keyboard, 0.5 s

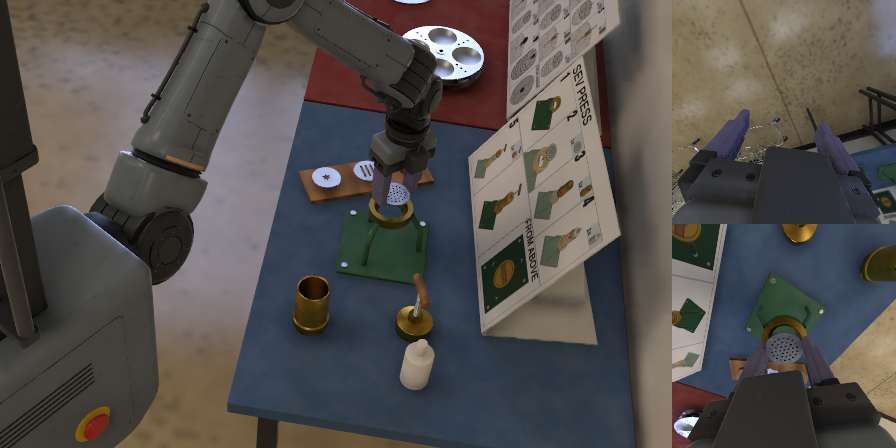R 197 1133 1148, 0 100 0, -84 0 -55, 51. L -583 953 859, 0 100 0, 65 0 76, 94. Base. Camera 1277, 6 73 68, 100 -9 0

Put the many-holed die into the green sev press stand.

R> a2 f23 w1 x4
